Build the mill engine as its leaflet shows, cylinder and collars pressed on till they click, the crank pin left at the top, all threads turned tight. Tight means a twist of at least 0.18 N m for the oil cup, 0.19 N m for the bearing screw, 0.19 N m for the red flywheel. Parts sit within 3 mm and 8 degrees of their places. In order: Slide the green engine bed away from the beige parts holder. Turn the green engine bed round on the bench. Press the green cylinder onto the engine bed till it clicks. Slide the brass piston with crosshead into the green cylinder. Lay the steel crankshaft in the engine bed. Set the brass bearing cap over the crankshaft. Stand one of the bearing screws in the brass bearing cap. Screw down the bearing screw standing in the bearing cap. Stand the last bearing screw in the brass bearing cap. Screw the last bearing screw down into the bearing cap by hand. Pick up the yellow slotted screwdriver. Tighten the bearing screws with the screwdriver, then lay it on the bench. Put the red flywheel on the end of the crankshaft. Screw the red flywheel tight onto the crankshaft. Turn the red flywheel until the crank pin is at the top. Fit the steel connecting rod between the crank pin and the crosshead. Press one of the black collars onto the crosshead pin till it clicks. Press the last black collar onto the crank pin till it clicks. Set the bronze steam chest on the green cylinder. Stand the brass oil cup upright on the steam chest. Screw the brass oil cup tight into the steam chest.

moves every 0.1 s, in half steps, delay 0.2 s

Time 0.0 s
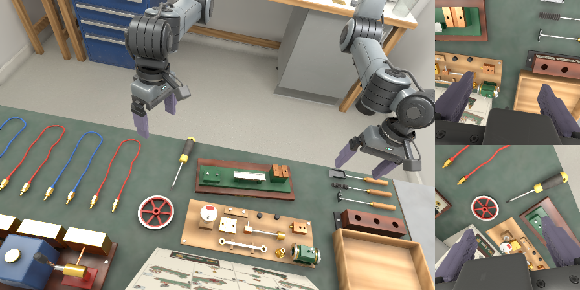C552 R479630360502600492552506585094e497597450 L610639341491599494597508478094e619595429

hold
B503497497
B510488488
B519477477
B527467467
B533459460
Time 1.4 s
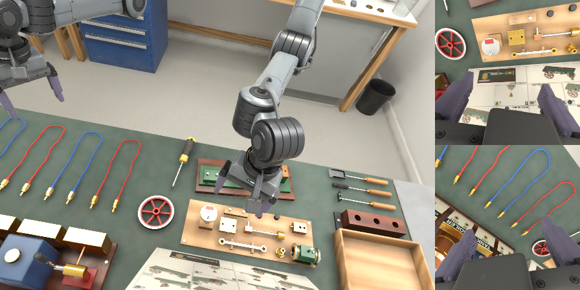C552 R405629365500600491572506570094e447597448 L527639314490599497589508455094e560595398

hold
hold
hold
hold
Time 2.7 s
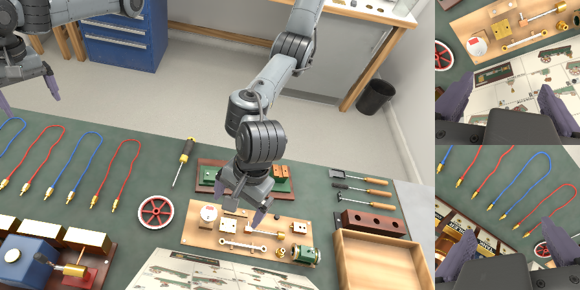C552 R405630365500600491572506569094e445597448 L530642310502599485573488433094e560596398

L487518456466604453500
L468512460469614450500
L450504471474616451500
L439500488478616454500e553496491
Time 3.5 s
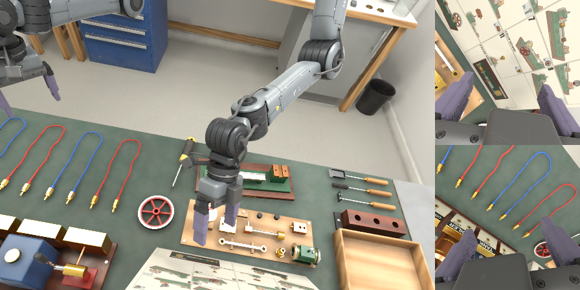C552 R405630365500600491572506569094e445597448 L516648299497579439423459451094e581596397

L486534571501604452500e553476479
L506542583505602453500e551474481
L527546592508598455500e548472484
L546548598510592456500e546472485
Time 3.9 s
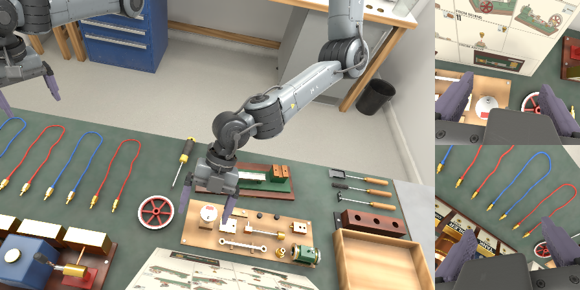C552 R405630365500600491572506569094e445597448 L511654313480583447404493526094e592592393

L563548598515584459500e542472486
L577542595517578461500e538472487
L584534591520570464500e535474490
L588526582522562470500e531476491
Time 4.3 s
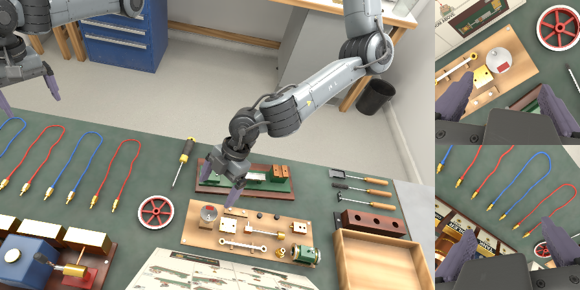C552 R405630365500600491572506569094e445597448 L522665334480593470443513581094e603586390

L583518572521554474500e527478493
L576512558517542477500e521482495
L563506546514534482500
L549502533513524487500
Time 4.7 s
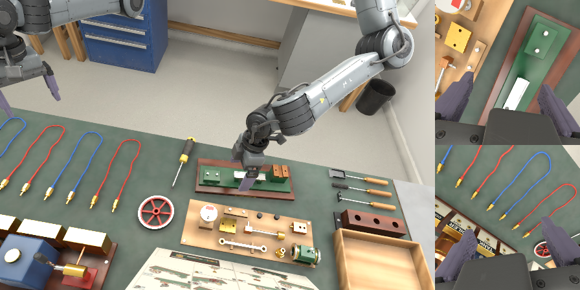C552 R405630365500600491572506569094e445597448 L538670350490599489482509598094e610580388

L532500521508514492500
L514500509503508495500
hold
hold
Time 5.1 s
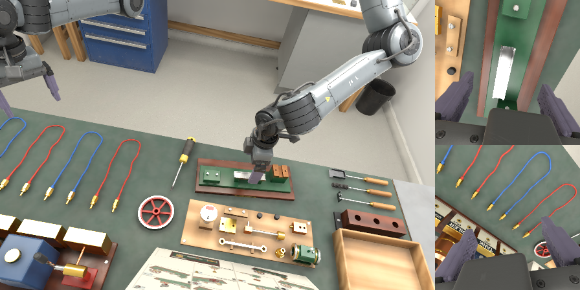C552 R405630365500600491572506569094e445597448 L549671358499600499502501600094e613578388

R501502506499488502460 L500510498
R506506515495472505460 L500524498
R512512532492450510460 L499542502
R516518550491434514500 L498554500502500500500
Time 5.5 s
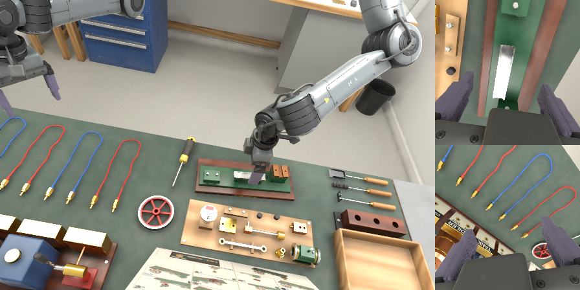C552 R405630366499600490567508574094e445597449 L549673358500600500503500600094e613578388

R522526567492426518460 L498560500
R525528576493424520473 L498558500
R528530582495426520500 L500550502
R529530584495428520500 L500536500
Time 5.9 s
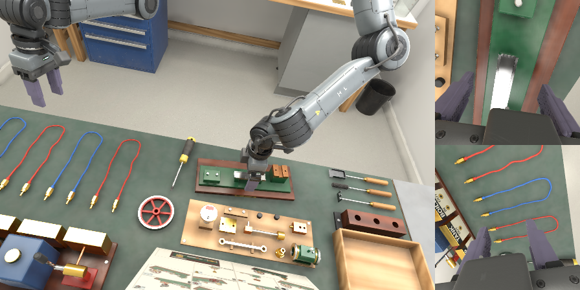C552 R409634378494598482521519596045e453604461 L549684358500600501504499600094e609582389

R528530582495430522500 L500520498
R529530584496430526500 L500512500
R526530582496428528500
R526528580499428529500
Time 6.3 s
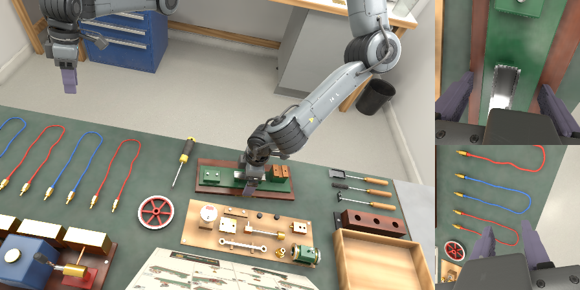C552 R415641397490596473465522591040e467608479 L549691358500600501504499600094e606584390

R523524569499428531500e472490620
R518520557499432531500e417480640
R511514538500448525500e410474614
R509510520499466515500e435476569 L500500500500500500460
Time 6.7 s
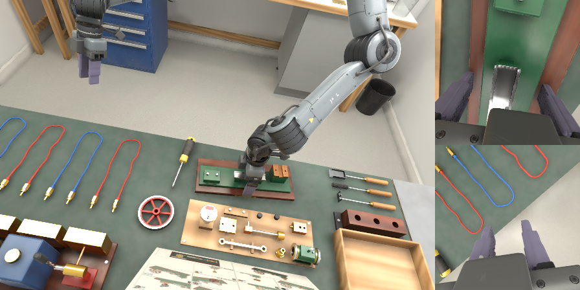C552 R420646413485592465419509558040e470606503 L549692358500600501504499600094e606585390

R503504505499484506500e466486531 L500500500500500500460
L500500500500500500460
L500500500
L500500500500500500460
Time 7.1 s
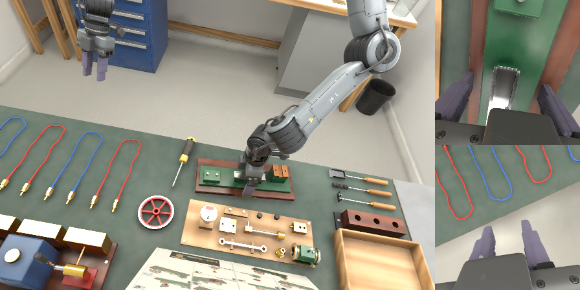C552 R421648417484591461408500539040e455601521 L549692359500600500503500600094e606585391

R500500500 L500500500500500500460
L500500498500500500490
L500500498500500500490
L500500498500500500490
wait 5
L500498498
L500494498
L500490498
L500486498500502500500
L500482498500506500500
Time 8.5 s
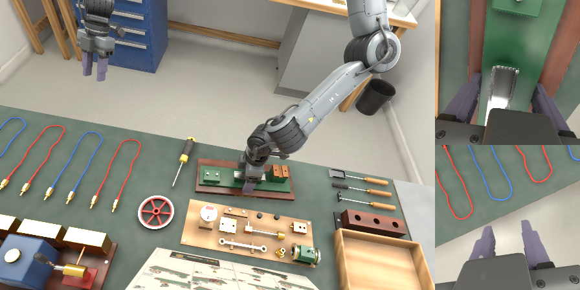C552 R421648417484591461408500539040e455601521 L549692359500600500503500600072e606585391

L498480499500514500500
L497478497500522500500
L495476497500534500500
L496478499500542502500
L497480503500544502500
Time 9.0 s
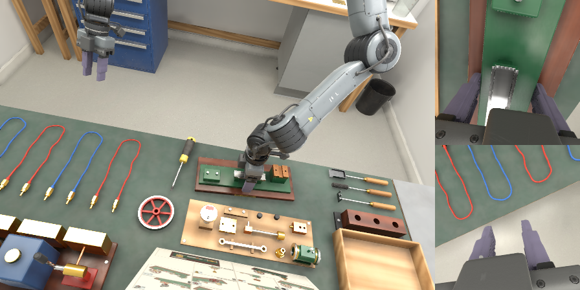C552 R421648417484591461408500539040e455602521 L549691359501600500507500600073e606584390

L498482509500544500500
L498484519500548500490
L499488531502552500490
L501488539502552500490
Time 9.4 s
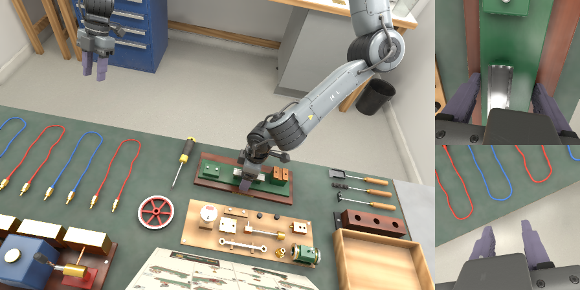C552 R421648417484591461408500539040e455601521 L549690360500600500529500596076e607583389

L503490545502552500490
L503494547502552500490
L503496547504554499490
L503496547504554499490
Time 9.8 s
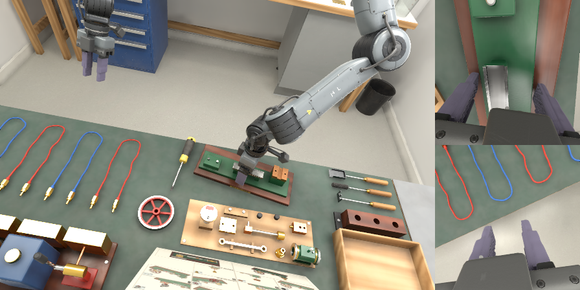C552 R421648417484591461408500539040e455601521 L548689365500600499553501585081e609581389

L504502542504548499460
L507506548506536499460
L503504505500488500460
L506506501500480500460
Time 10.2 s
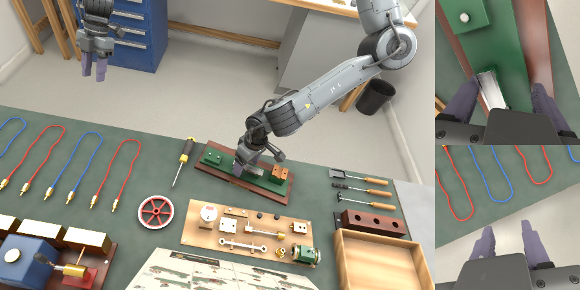C552 R421647416484591461408500539040e455601521 L548687369500600497576502565074e611579388

L514506507501496498460
L516506517503504497460
L519508520503502497461
L503502505500502500500
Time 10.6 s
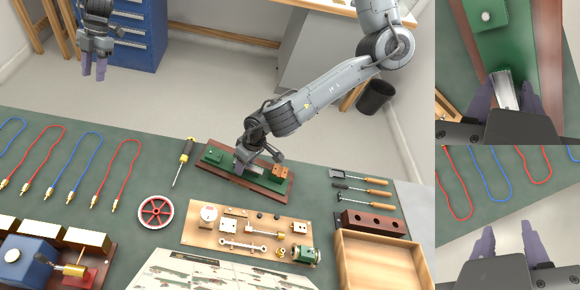C552 R421647416484591461408500539040e455601521 L546687367499600496572503569039e610580388

hold
hold
hold
L500500500500500500500
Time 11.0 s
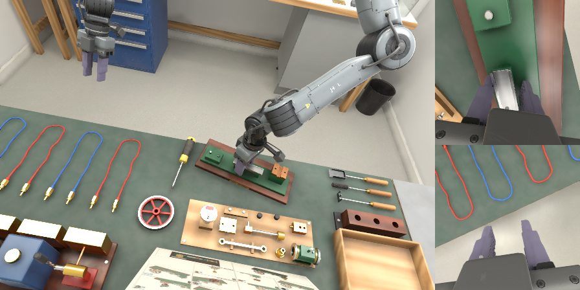C552 R421648417484591461408500539040e455601521 L546687367498600496570505572038e611580389

hold
hold
hold
L507508511501510498540
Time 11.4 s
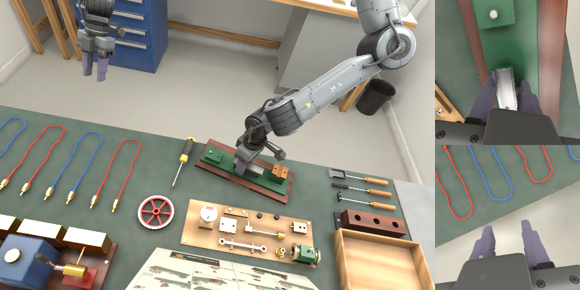C552 R421648417484591461408500539040e455601521 L546686367498600496566504575034e611580389

L514512517503510495540
L517512519505502495540
L517512520505490495540
L517512520503486497540
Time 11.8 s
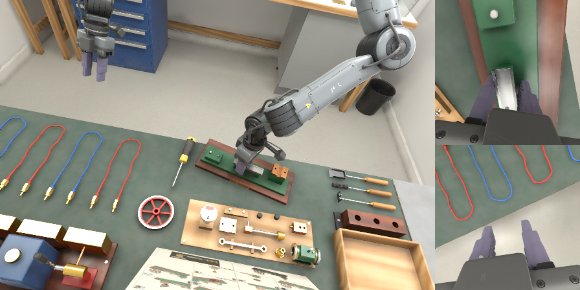C552 R421648417484591461408500539040e455601521 L546686367498600497566503575034e611580389

L513514511501484498540
L509510504501484498537
L509502502502484500500
L513500503502484500500
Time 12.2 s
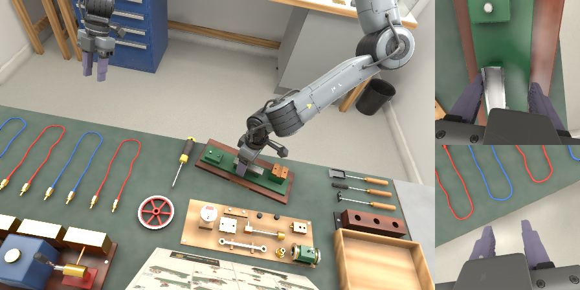C552 R421648417484591461408500539040e455601521 L548688370500600499556501583071e611581390

L513500503502484500500
L509500502502486500500
L509502502502488500500
L505506503500492500500
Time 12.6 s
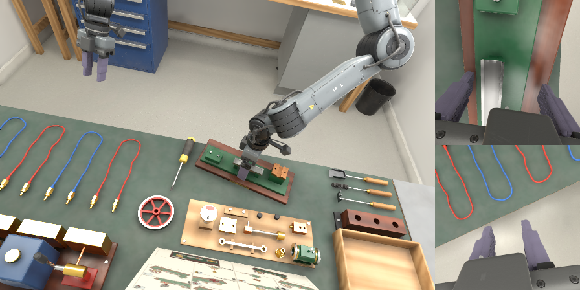C552 R421648417484591461408500539040e455601521 L551688370500600501546499589094e613581391

L502510501500496500500
L500516502
L502522501
L502528501
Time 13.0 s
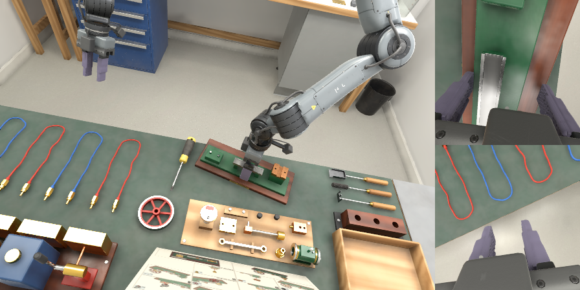C552 R421648417484591461408500539040e455601521 L552689370500600501540499592093e613581392

L502530501
L503532503
L503534503
hold
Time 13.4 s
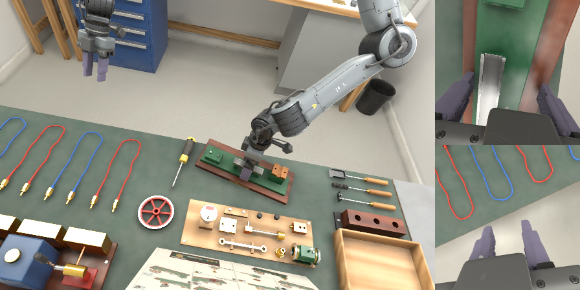C552 R422648417484591461408500539040e455601521 L552689370499600498540502592092e614581393

hold
L503526503
L502520501
L502508501
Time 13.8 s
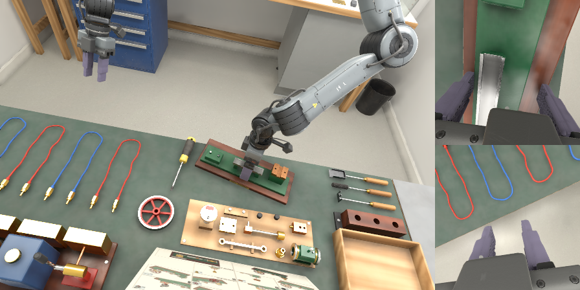C552 R422648417484591461408500539040e455601521 L552689370498600496540504592092e615581393

L500498500
L497494497
L494490493
L494492491
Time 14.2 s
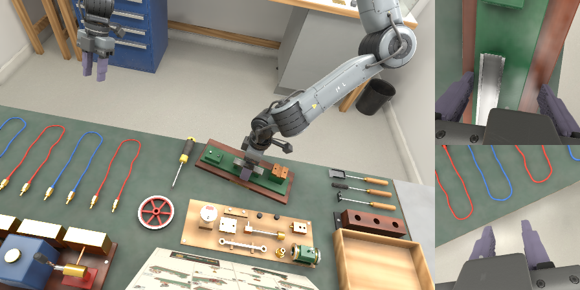C552 R421648417484591461408500539040e455602521 L552689370499600499540501592094e614581393

L494496493
hold
hold
hold
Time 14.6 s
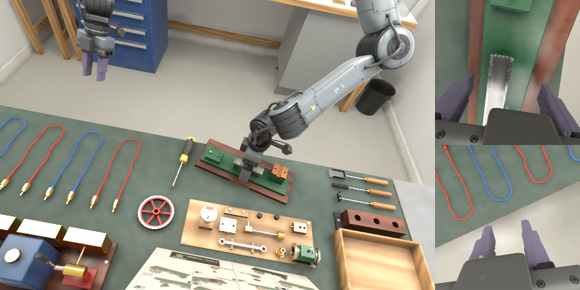C552 R421648417484591461408500539040e455602521 L550687369500600501540499592094e612581391

hold
L499502496
L499506494498498500500
L497510495
L500512498
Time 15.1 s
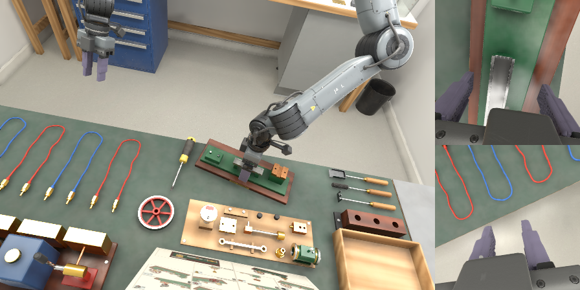C552 R421648417484591461408500539040e455601521 L550687368500600501540499592094e612581391

L498514499
L500514500
L500512502
L500508500
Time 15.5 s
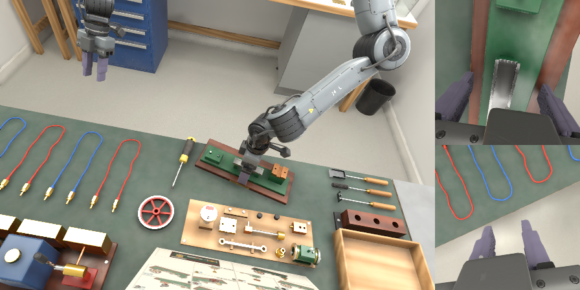C552 R421648417484591461408500539040e455601521 L550690368500600500539500592094e611582391

hold
L500502500
L500500500498500500460
L500500500498500500460
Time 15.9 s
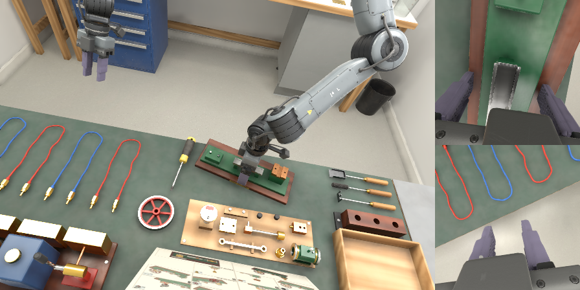C552 R421648417484591461408500539040e455601521 L550692368500600501539499592094e610583392

L500500502500500500460
hold
L500500500
L500500500500500500460
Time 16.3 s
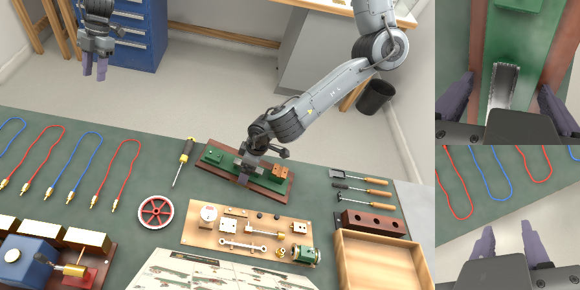C552 R421648417484591461408500539040e455601521 L550692368500600500539500592092e610583392

L500500498500500500460
L500500498500500500490
L500500498500500500490
L500500498500500500490
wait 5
L500498498
L500496498
L500492498
L500490498
L500488498
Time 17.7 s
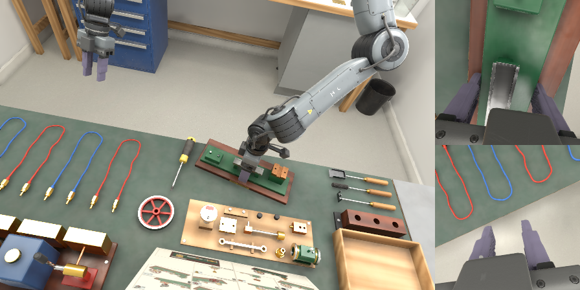C552 R421648417484591461408500539040e455601521 L550692368500600500539500592072e610583392

L500486498
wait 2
L500486498500502500500
L500486498500504500500
L501486498500510500500
L502488500500516500500
L502488500500526500500
L502488500500534500500
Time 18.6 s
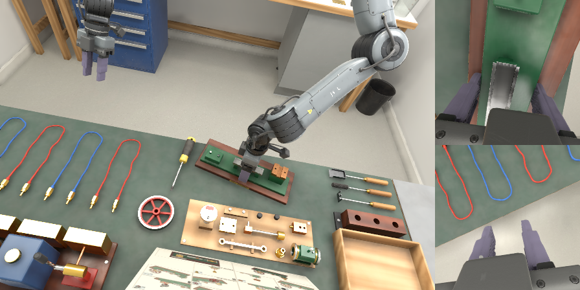C552 R421648417484591461408500539040e455601521 L550691368500600500539500592072e611583392

L502490501500538500500
L503492505500540500500
L504492509500542500500
L504494516500544500490
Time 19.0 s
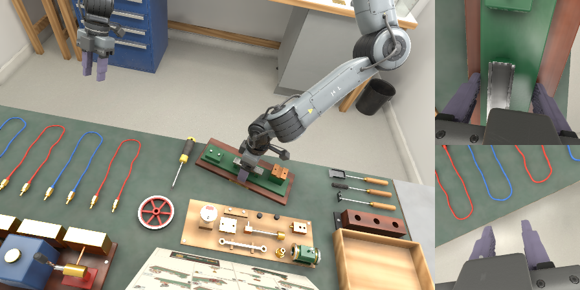C552 R421648417484591461408500539040e455601521 L550691368500600500549500587075e611582391

L505494521500544498490
L505496530501546498490
L506496534502546500490
L507496535502546501490
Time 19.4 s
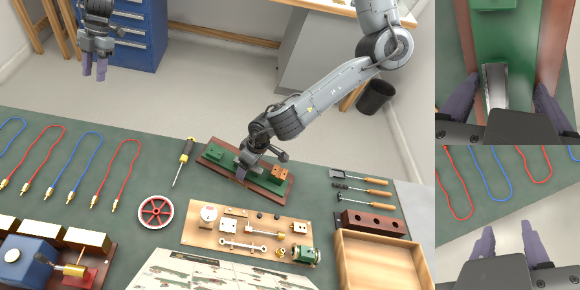C552 R421648417484591461408500539040e455601521 L550691369500600499564501576080e611581390

L506494532502544500490
L507494529502540500490
L506494523502536500500
L507494521502532500500
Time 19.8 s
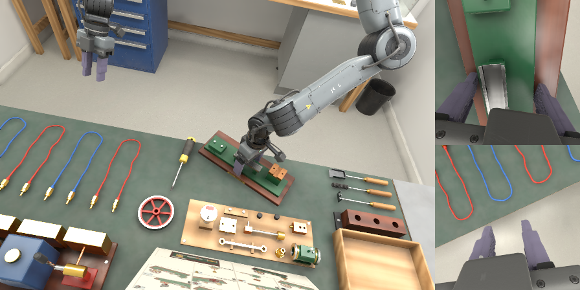C552 R421648417484591461408500539040e455601521 L550691373500600499579501562083e612580390

L508494515502526500500
L507494513502522500500
hold
hold
